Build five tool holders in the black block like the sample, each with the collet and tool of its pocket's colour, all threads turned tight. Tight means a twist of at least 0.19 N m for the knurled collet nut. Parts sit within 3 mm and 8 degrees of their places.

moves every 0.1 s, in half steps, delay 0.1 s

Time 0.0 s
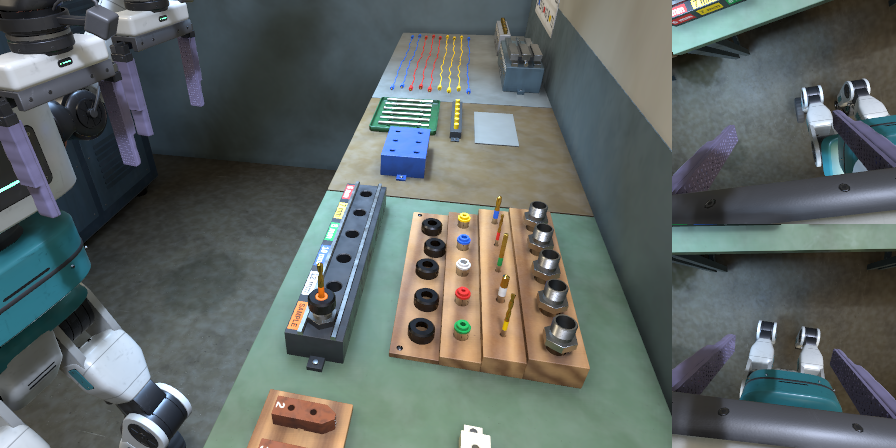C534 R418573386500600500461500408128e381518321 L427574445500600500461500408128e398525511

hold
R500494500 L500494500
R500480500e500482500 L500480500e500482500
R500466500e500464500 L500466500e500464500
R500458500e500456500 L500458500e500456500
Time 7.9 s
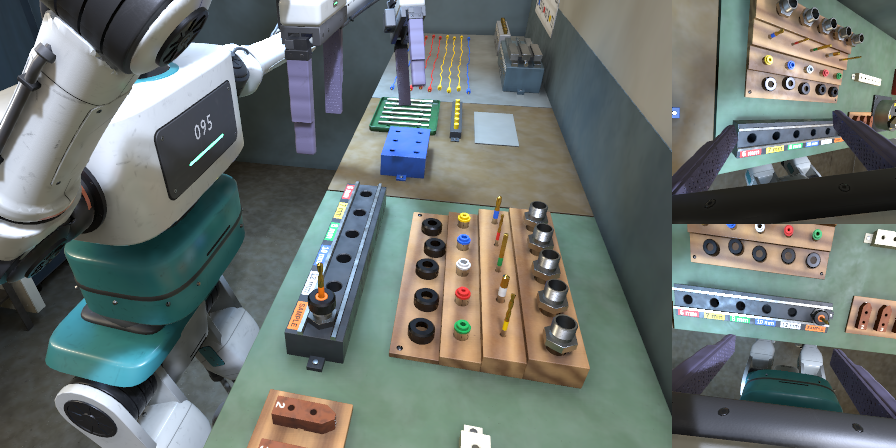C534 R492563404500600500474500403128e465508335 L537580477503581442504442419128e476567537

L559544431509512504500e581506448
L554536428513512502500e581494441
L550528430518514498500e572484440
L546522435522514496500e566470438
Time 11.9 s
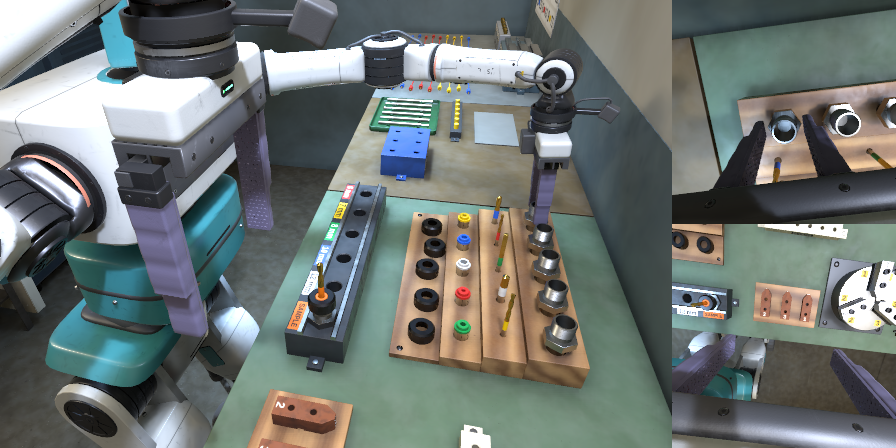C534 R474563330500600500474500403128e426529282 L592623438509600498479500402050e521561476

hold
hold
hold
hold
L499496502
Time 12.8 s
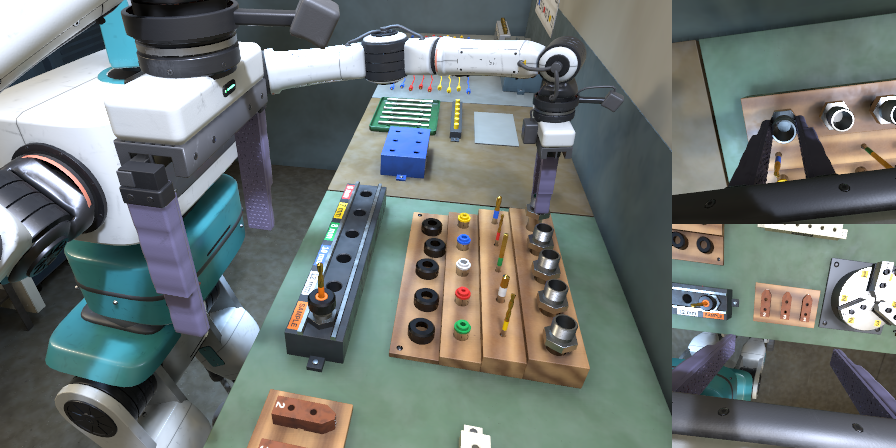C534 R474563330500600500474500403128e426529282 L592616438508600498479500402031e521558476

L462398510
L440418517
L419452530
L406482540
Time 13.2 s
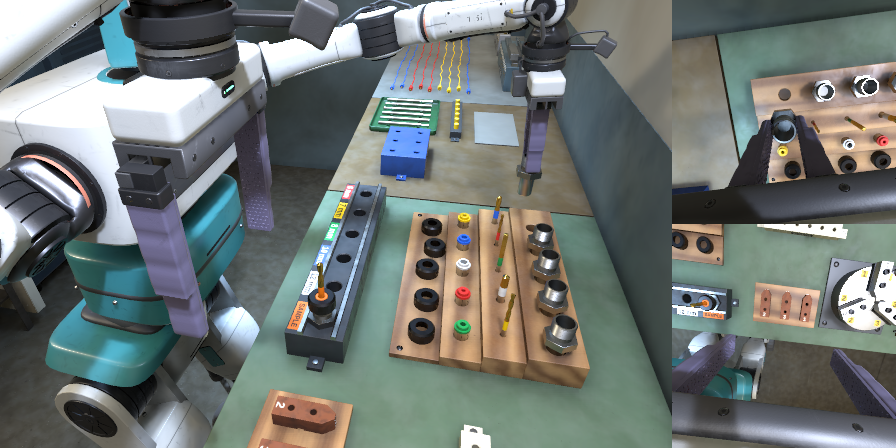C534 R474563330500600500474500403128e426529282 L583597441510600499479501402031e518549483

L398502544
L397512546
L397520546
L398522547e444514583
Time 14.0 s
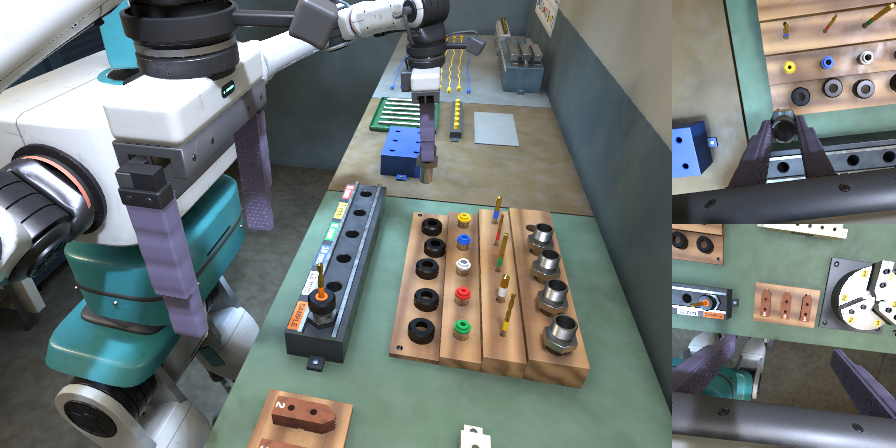C534 R474563330500600500474500403128e426529282 L539602461510599498479501402031e497555522

L399524546
L402526542
L419528530
L444528518
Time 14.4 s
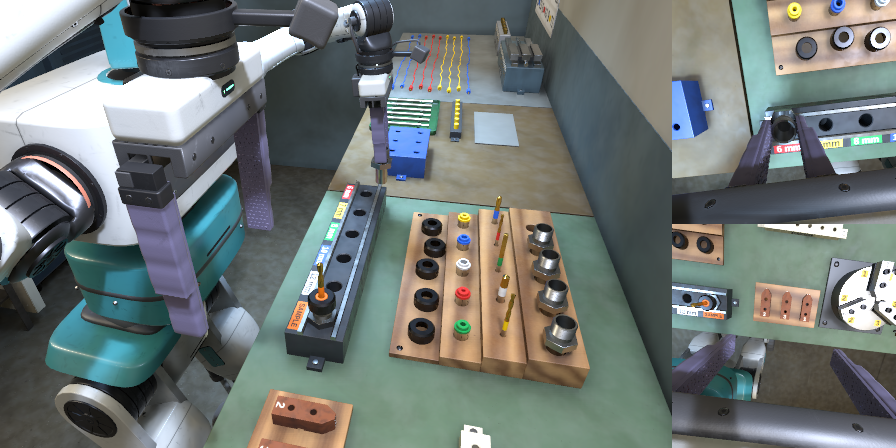C534 R474563330500600500474500403128e426529282 L518608471510600498479500402031e480560535

L471518507
hold
hold
hold
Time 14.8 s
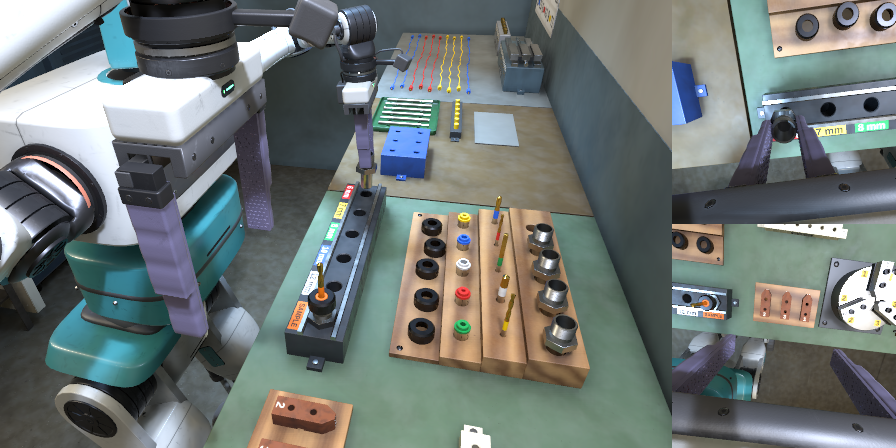C534 R474563330500600500474500403128e426529282 L513611472509600498479500402031e474562538

L499518497
L499538497500498500500
L498548499
L498548499
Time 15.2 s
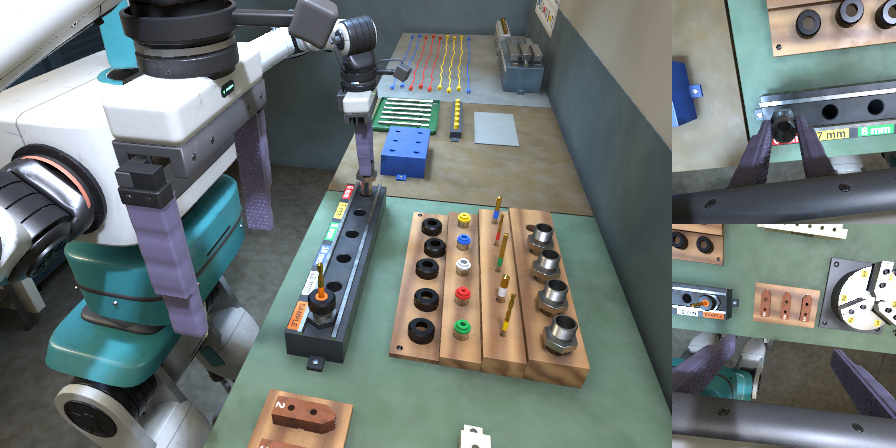C534 R474563330500600500474500403128e426529282 L513617472509600498480500402031e473562538

L500544500
L500534500500500500513
L500518500
hold
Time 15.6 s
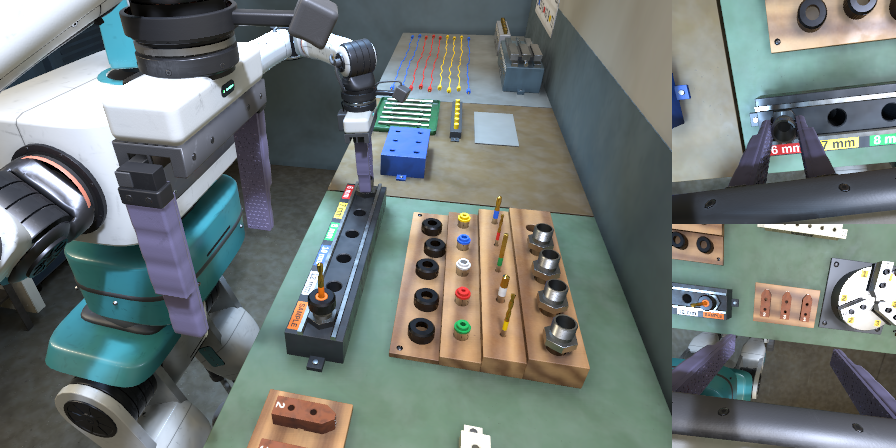C534 R474563330500600500474500403128e426529282 L513626472509600498480500402031e472564539

hold
hold
hold
hold
hold
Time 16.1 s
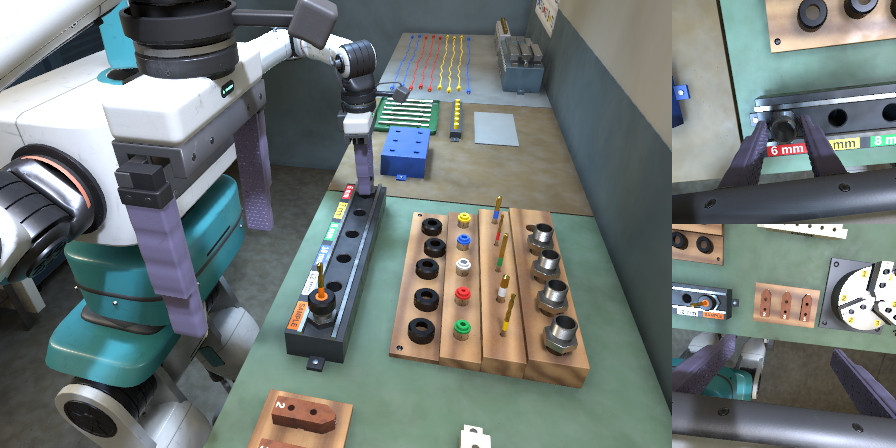C534 R474563330500600500474500403128e426529282 L513626472509600499480500402044e472564539

L500478500
L502456497
L517450485500502500500
L535458470500502500506
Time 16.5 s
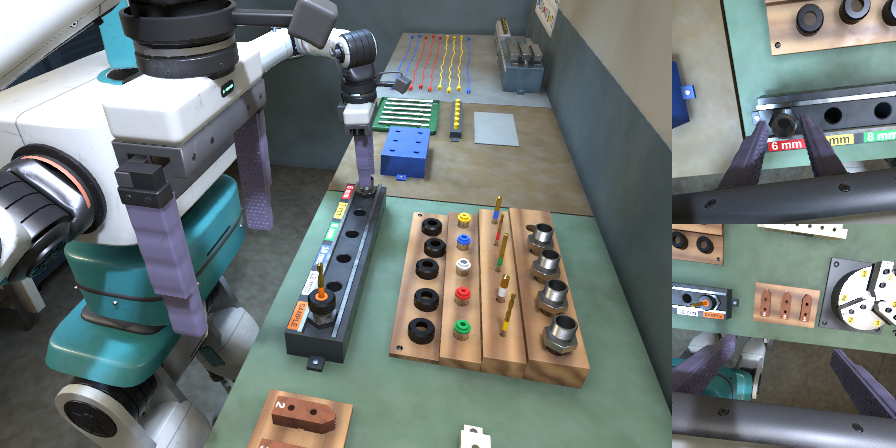C534 R474563330500600500474500403128e426529282 L514620471509600498480500402044e473563539

L558472450500502500500e576478459
L574484434e590476445
L582488428
L584490426500502500500
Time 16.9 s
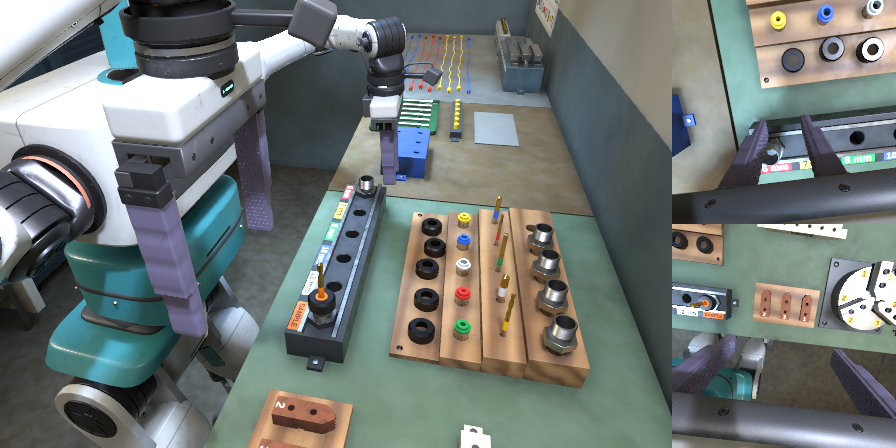C534 R474563330500600500474500403128e426529282 L527614460508600498479500402050e488559530

L584490426
L584490426499502497500
L584490426498504496500
L584490426
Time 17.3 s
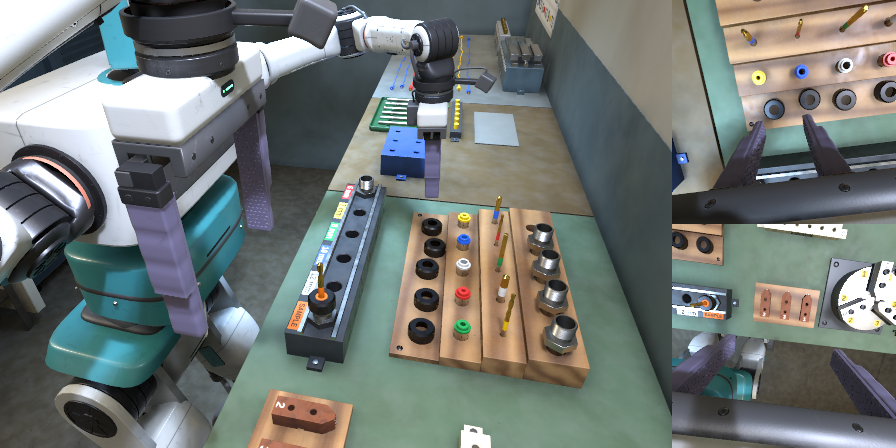C534 R474563330500600500474500403128e426529282 L547611441508600498477500403050e508556509

L584490429
L587492431499502497500
L593496440
L598502451499502497500
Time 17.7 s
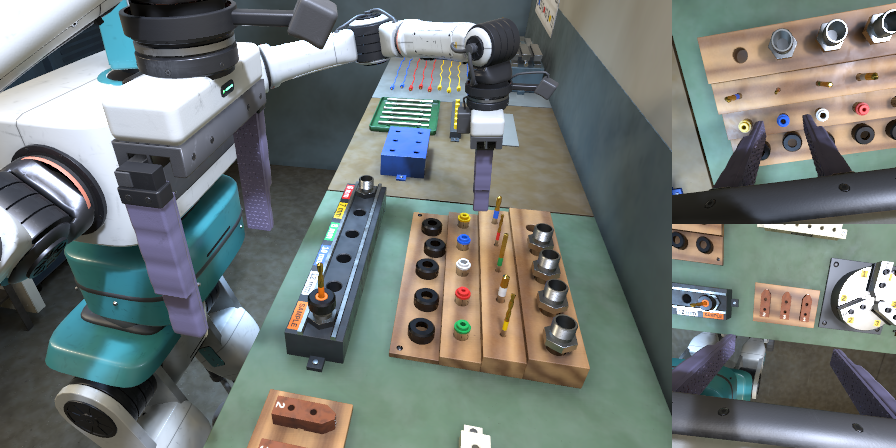C534 R474563330500600500474500403128e426529282 L563609428508600498476500403050e516555494

L599508463
L597516474499502497500
L573534484
L546552492
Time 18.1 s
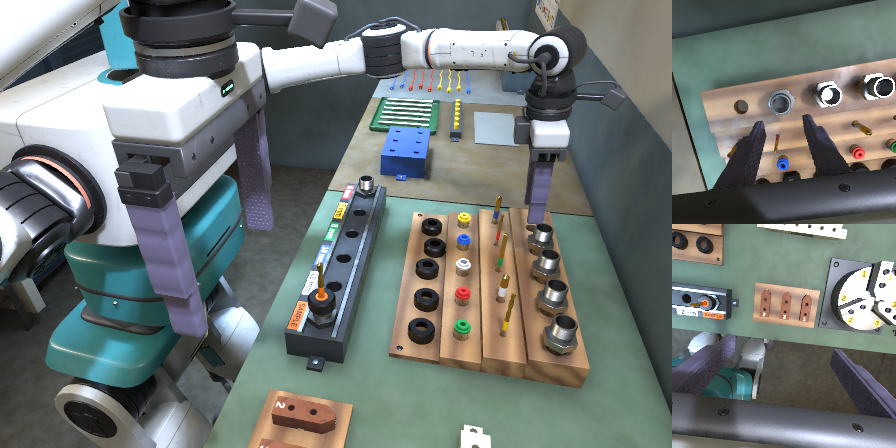C534 R474563330500600500474500403128e426529282 L584612420508600498475500403050e521555472

L524558500
L510550499
L503530499
hold
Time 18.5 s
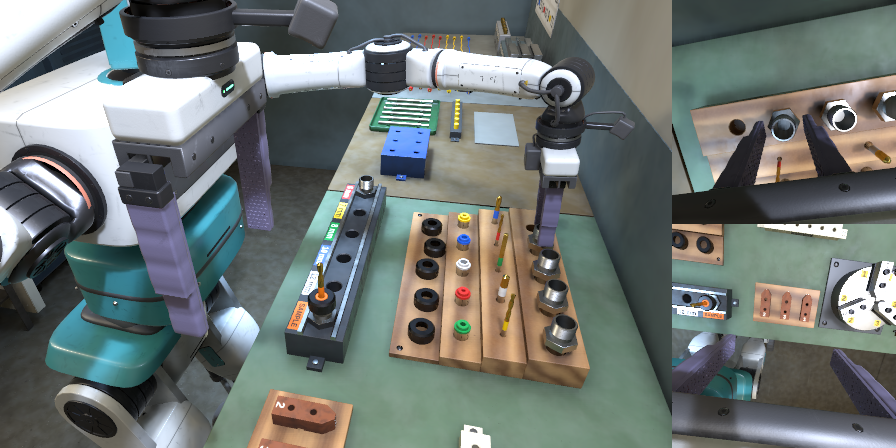C534 R474563330500600500474500403128e426529282 L588622419509600498474500403050e521560465

hold
hold
L500500500500500500473
hold
hold
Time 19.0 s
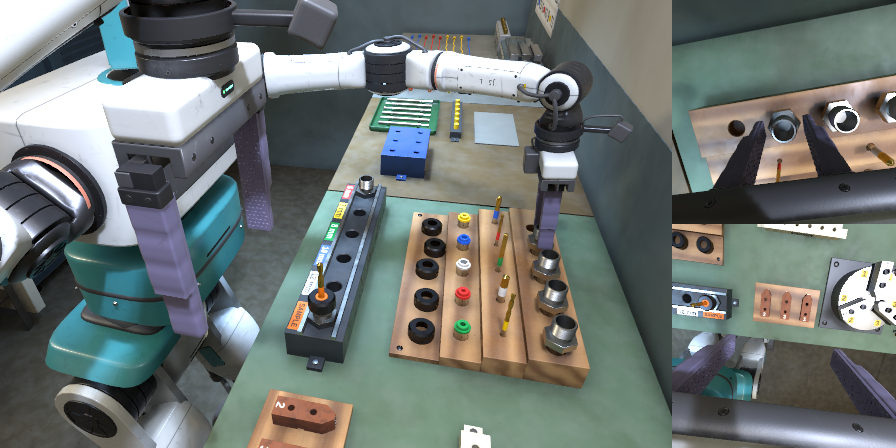C534 R474563330500600500474500403128e426529282 L588623420509600498474500403050e521561466

hold
hold
hold
L500490500
L500466500500500500490
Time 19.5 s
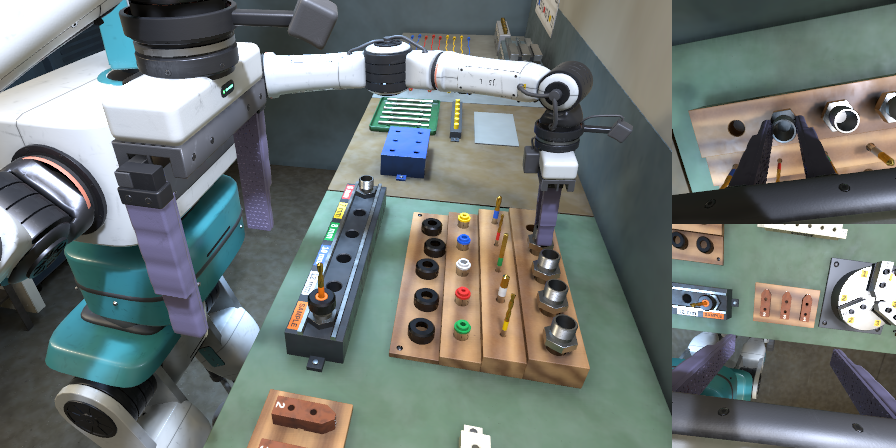C534 R474563330500600500474500403128e426529282 L588623420509600498474500403031e521561466

L497434501
L490404501
L477396506
L453404512
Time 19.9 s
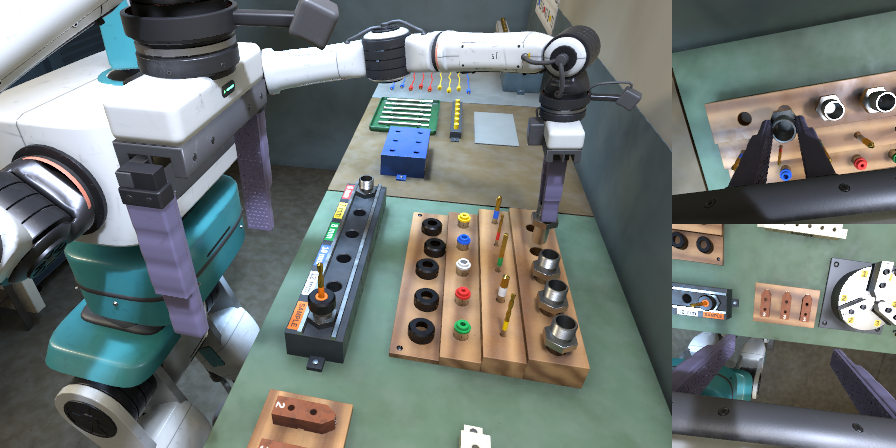C534 R474563330500600500474500403128e426529282 L586608420509600497474500403031e521555466

L431430524e487464576
L413464536
L401492544
L397508546
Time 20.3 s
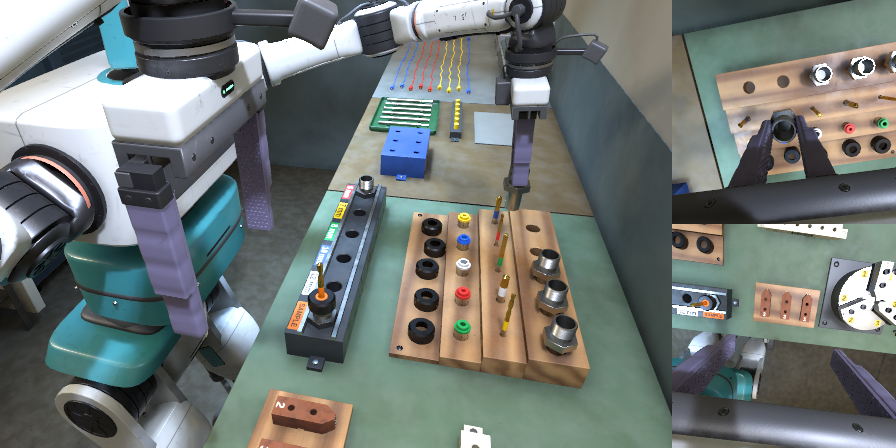C534 R474563330500600500474500403128e426529282 L568596427511599498474500403031e517548487

L397514546
L398520547
L398522547
L398522547
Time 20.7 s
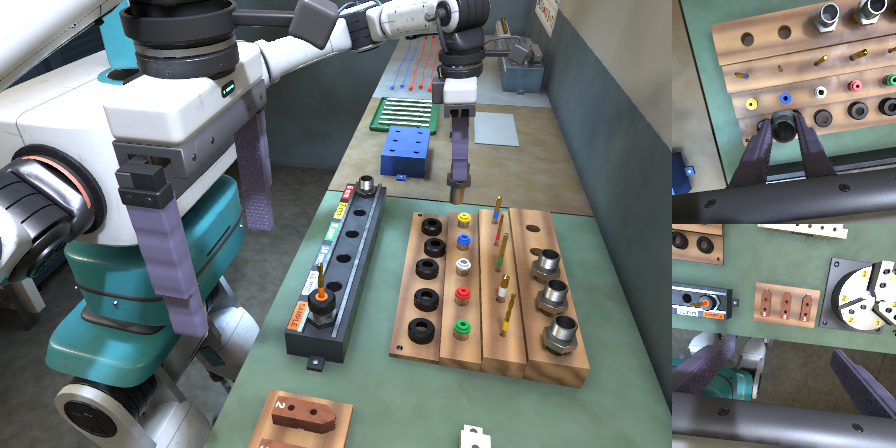C534 R474563330500600500474500403128e426529282 L549599436511599498474500403031e512550501

L398522547e455508566
L397522546
L398522544
L399524546
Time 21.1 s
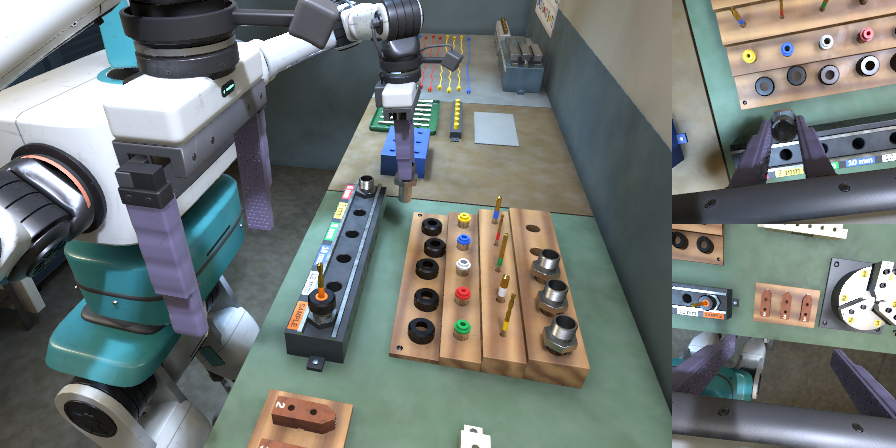C534 R474563330500600500474500403128e426529282 L524604447510599497474500403031e499554520

L409528538
L430530525
L455524513
L481512504
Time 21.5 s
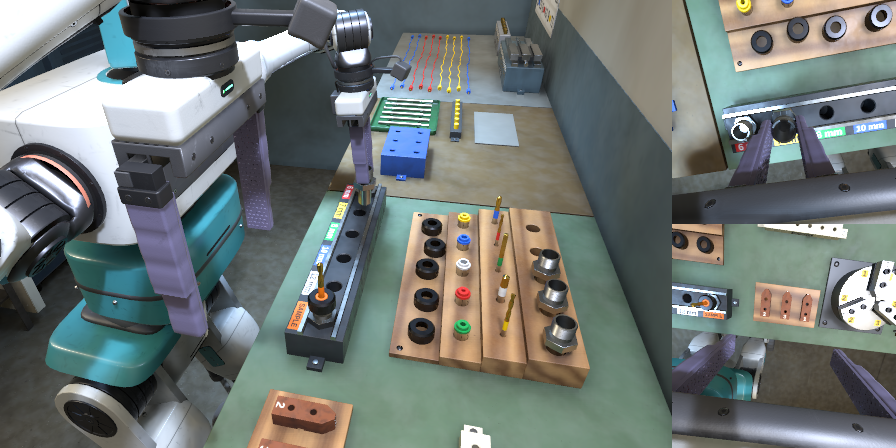C534 R474563330500600500474500403128e426529282 L510610453510599498474500403031e492557527

hold
hold
hold
L500516500500498500500
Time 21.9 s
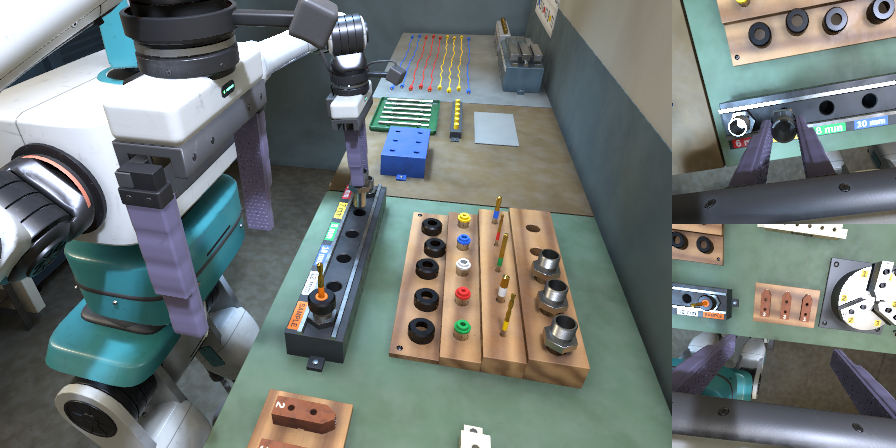C534 R474563330500600500474500403128e426529282 L509611454509600498474500403031e491558528

L500536500500496500500
L499548502
L498550499
L500542500
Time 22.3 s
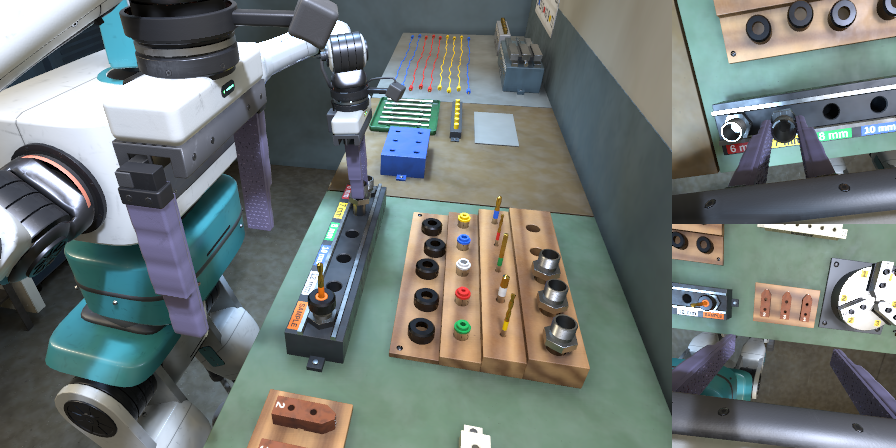C534 R474563330500600500474500403128e426529282 L509619454509600498476500403031e490560529

L500534500500500500513
L500518500
L500506500
hold
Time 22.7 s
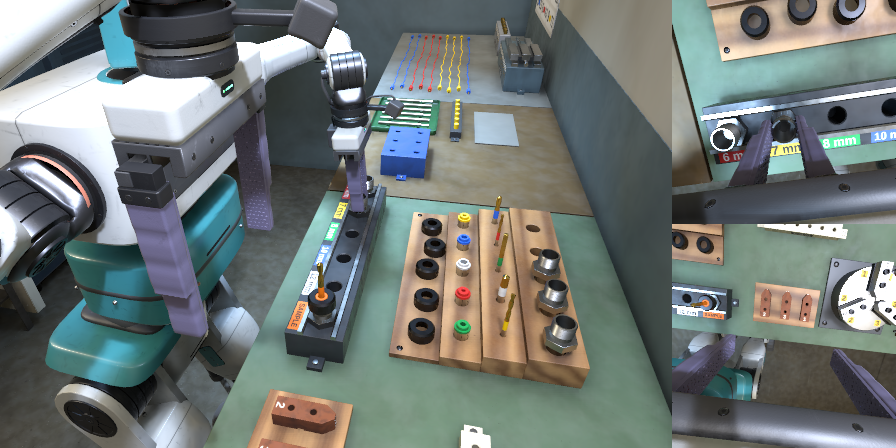C534 R474563330500600500474500403128e426529282 L509625454509600498476500403031e490563529

hold
hold
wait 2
L500476500e499488502
L502456497e503478499
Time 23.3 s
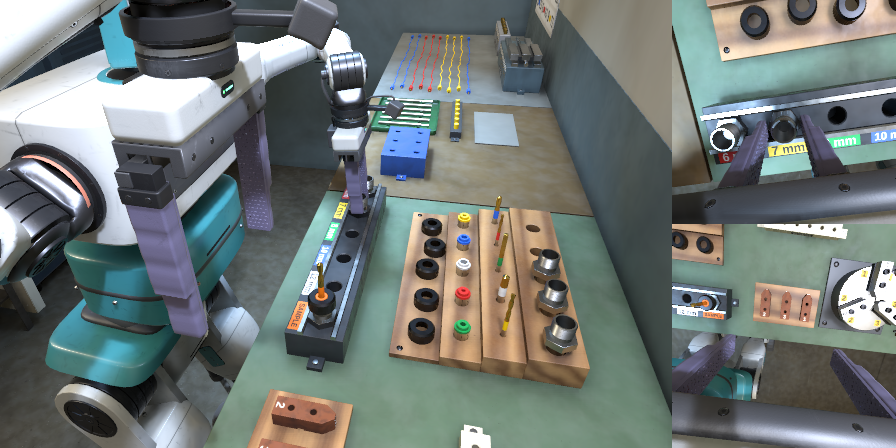C534 R474563330500600500474500403128e426529282 L508625454509600498476500403044e490563529

L518452483500502500500
L537460467500504500506
L559472448
L575484435499504497500
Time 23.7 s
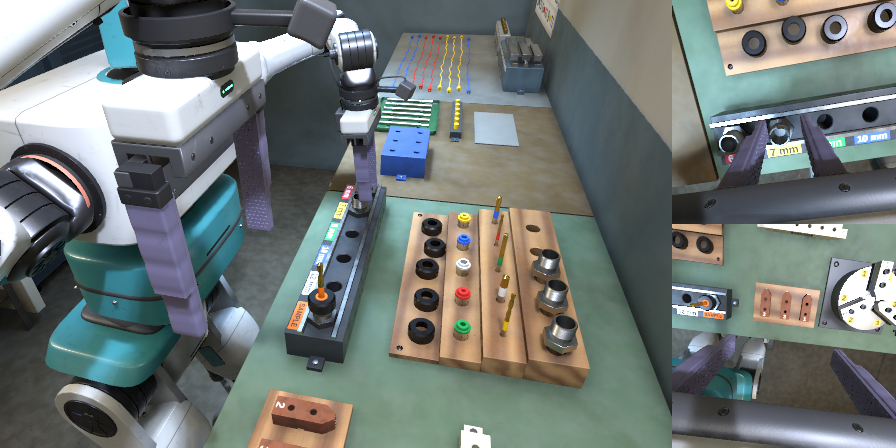C534 R474563330500600500474500403128e426529282 L514615449509600497475500403044e494558525

L581490429
L582490428499504497500
L584488426e550486423
L584488426499504497500e544484421
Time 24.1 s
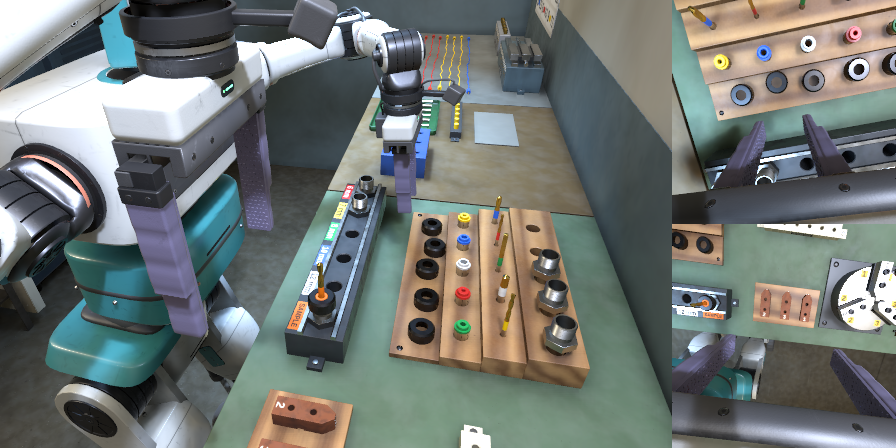C534 R474563330500600500474500403128e426529282 L531613433510599497472500404050e508556510

L584488426e539488418
L585490427498504496500e533494419
L587492428498504496500e527492417
L587492431498504496500e523494412
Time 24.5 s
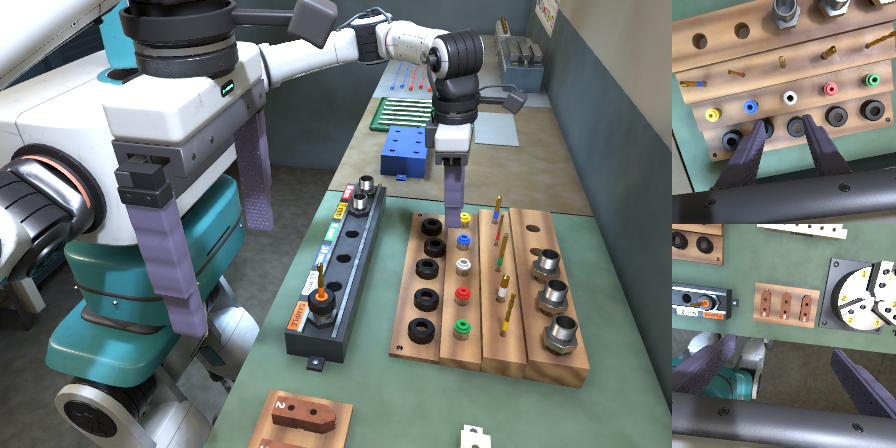C534 R474563330500600500474500403128e426529282 L550610417510599497469500405050e517554492

L593496440499504497500
L598502451499504497500
L599508463
L597514474498502496500
